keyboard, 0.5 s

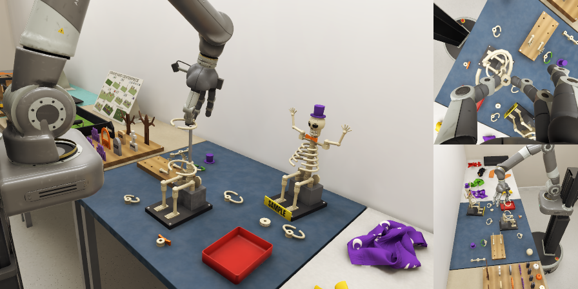R -66 301 1000, -23 97 11, 27 -5 96, 19, tips 0 -22 175, 30 93 177, 0 20 177, -30 94 176. Base. Camera 636, 2 37 93, 100 -5 0

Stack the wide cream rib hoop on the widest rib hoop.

> a1 f8 s1 q1 j1 x15
